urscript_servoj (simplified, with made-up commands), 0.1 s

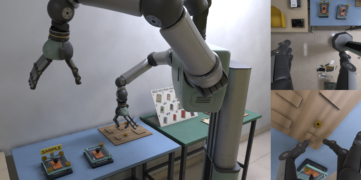R joints 60 73 -91 100 -61 -14 -48, 402 -450 881, 0 -1 -100, -94 33 0, 37, tips 0 -28 144, 23 103 129, 0 26 146, -23 102 129. L joints 143 37 -124 86 -79 39 164, 591 257 1387, 20 -17 -97, -87 -49 -9, 126, tips 0 76 145, 23 -74 147, 0 -74 147, -23 -74 147. Torso joints 883. Base. Camera 337 1012 1588, -2 -96 -29, -100 1 1
right: servoj([1.0408, 1.2803, -1.5962, 1.7393, -1.0652, -0.2400, -0.8295])
right: rq_move(181)
right: set_thumb([0.000, -0.028, 0.144])
right: set_index([0.023, 0.103, 0.129])
right: set_middle([0.000, 0.026, 0.146])
right: set_ring([-0.023, 0.102, 0.129])
left: servoj([2.4932, 0.6470, -2.1634, 1.4949, -1.3721, 0.6851, 2.8619])
left: rq_move(0)
left: set_thumb([0.000, 0.076, 0.145])
left: set_index([0.023, -0.074, 0.147])
left: set_middle([0.000, -0.074, 0.147])
left: set_ring([-0.023, -0.074, 0.147])
set_torso([0.883])
set_base([0.000, 0.000, 0.0000])

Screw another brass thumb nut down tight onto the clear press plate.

right: servoj([0.9842, 1.3145, -1.6221, 1.6943, -0.9696, -0.2218, -0.9655])
right: rq_move(180)
right: set_index([0.023, 0.102, 0.129])
right: set_ring([-0.023, 0.102, 0.130])
left: servoj([2.4909, 0.6443, -2.1648, 1.4903, -1.3713, 0.6856, 2.8598])
set_base([0.000, 0.000, 0.0001])
